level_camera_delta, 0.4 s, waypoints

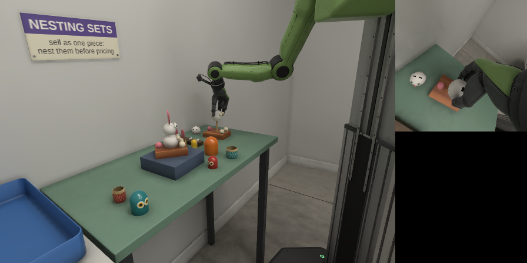R 86 261 1124, -17 97 -19, 53 25 81, 49, tips 15 11 125, 24 75 126, 6 75 125, -11 43 56. Base. Camera 376, -1 29 96, 100 5 0

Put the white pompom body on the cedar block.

R500508500500500500485t501523497i499488498m500488497r500500500 B500500500
